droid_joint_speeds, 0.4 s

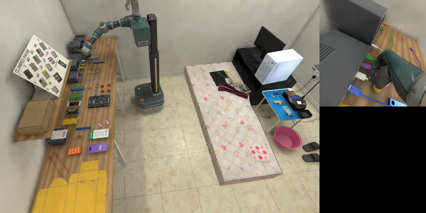R joints 80 17 -110 57 -121 87 -28, 679 -186 25, 28 -4 -96, -12 -99 0, 0, tips 18 36 106, 19 53 108, 7 44 74, -10 40 66, -22 39 59. Torso joints 702. Base. Camera 262 1647 1305, -15 -58 -80, -97 26 -1

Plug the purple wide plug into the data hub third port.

[0.00, 0.00, 0.00, -0.01, 0.00, 0.00, 0.00, 1.00, 0.000, 0.004, -0.001, 0.002, -0.003, 0.002, 0.000, 0.000, -0.009, 0.000, 0.000, -0.009, 0.004, 0.001, -0.011, 0.000, 0.000, 0.000, 0.000]
